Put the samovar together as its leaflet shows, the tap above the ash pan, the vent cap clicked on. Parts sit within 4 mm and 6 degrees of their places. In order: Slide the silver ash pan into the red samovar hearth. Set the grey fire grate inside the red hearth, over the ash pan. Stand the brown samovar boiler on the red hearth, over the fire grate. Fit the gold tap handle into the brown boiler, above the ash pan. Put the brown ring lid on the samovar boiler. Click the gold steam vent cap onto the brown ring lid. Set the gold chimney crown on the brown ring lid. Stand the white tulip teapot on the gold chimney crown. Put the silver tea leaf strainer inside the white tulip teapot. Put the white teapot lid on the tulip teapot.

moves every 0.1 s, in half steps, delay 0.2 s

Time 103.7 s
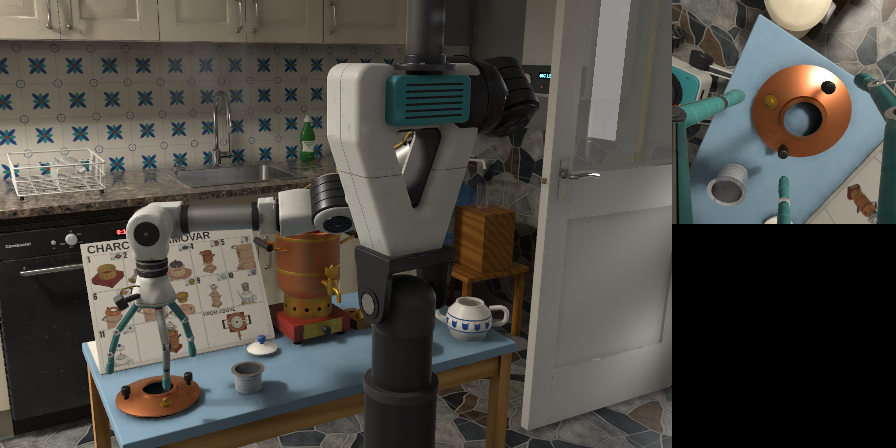C514 R411654554499600500452500588154t500442701i583548699m417548700e499573571

R508556505t500503499
R507562503500502500500
R503556501
R502548499
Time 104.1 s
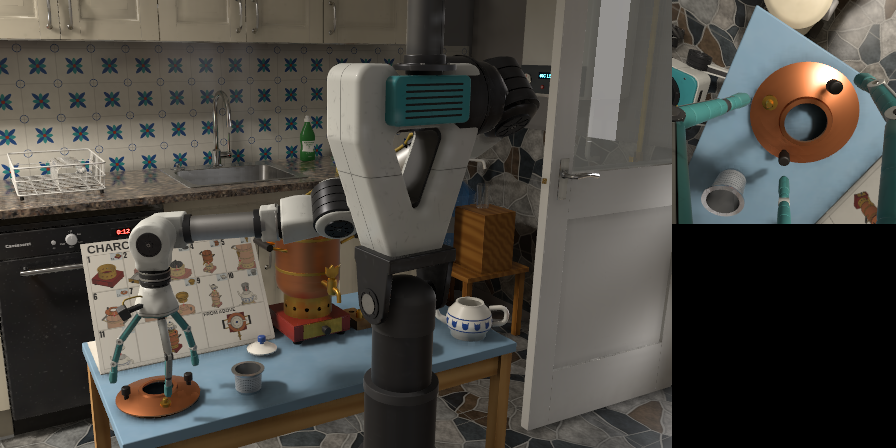C514 R412661554500600500453500588150t500448700i583548699m417548700e500575570

R501532497
hold
hold
hold
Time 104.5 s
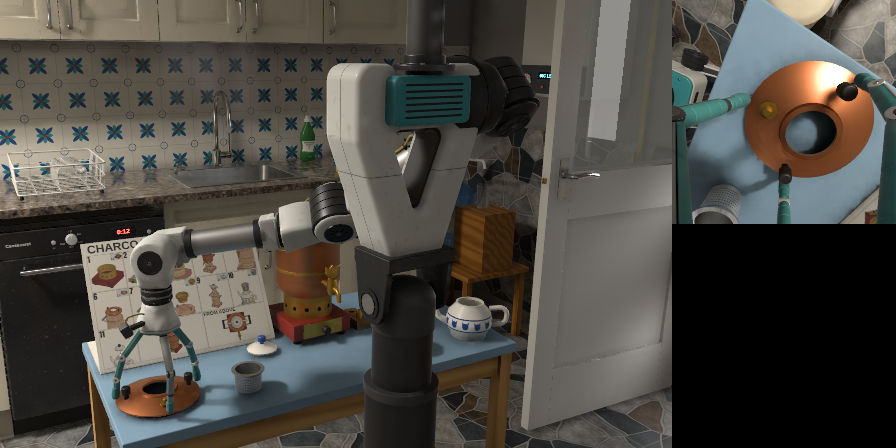C514 R413669555500600500453500588150t500448700i583548699m417548700e500577567

Rt500503500i498499500m502499500
Rt500505500i496497500m504498500
Rt500505500i496498500m504498500
Rt500505500i496498500m504498500
Rt500505500i496498500m504498500
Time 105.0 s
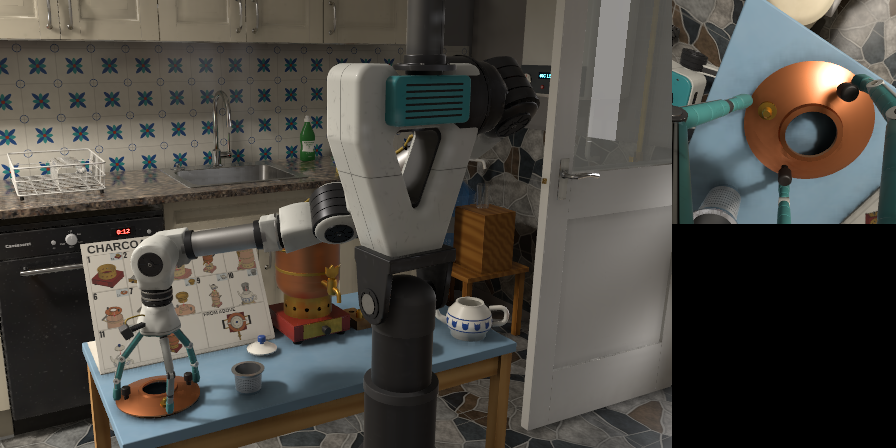C514 R413670555500600500453500588142t500452700i580546700m420546700e500577567

Rt500505500i496498500m504498500
Rt500505500i500499500m504498500
Rt500505500m504498500
Rt500505500m504497500
